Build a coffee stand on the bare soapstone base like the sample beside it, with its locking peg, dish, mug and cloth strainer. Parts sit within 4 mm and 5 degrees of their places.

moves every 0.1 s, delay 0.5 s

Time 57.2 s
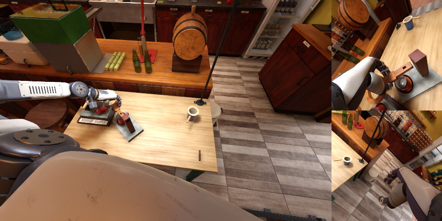C555 R629563303500600500497500600046t515516624i524577625m507577625r490540566l478540559e641554208 L429645355501600500425501434022t514473624i523435625m506435625r490457556l478458551e374546287

L504500495
L504500496
L504500496
L504500496
hold
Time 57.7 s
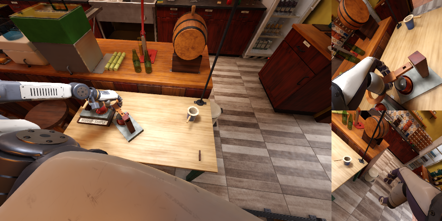C555 R629563303500600500497500600046t515516624i524577625m507577625r490540566l478540559e641554208 L431645354500600501426500433022t514473624i523435625m506435625r490457556l478458551e374546288

hold
hold
L504500496
L508500492
L511499488
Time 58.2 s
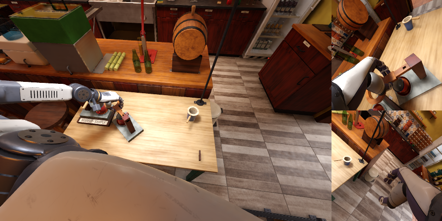C555 R629563303500600500497500600046t515516624i524577625m507577625r490540566l478540559e641554208 L433645352499600501426500433022t514473624i523435625m506435625r490457556l478458551e374545287

L512499487
L512500487
L511500489500499500500
L508499491
L506500493
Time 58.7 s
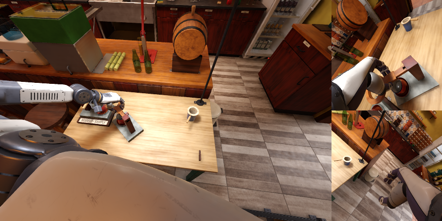C555 R629563303500600500497500600046t515516624i524577625m507577625r490540566l478540559e641554208 L436645349500600501426500433022t514473624i523435625m506435625r490457556l478458551e374544287

L505500495
L505500495
L504499495
L504499495
hold
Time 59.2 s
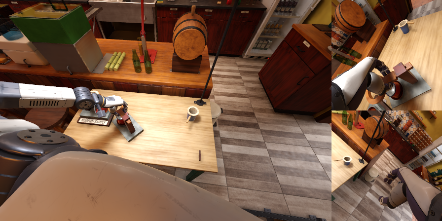C555 R629563303500600500497500600046t515516624i524577625m507577625r490540566l478540559e641554208 L441645344499600501427500432022t514473624i523435625m506435625r490457556l478458551e374544287

hold
L501501499
L500501500
L499500501
L499500502
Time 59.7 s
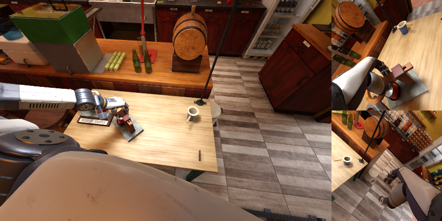C555 R629563303500600500497500600046t515516624i524577625m507577625r490540566l478540559e641554208 L442644342499600501427500432022t514473624i523435625m506435625r490457556l478458551e374544286

hold
hold
L499500500t502477493i500510497m500513495
hold
Lt502483495i500508498m500510496
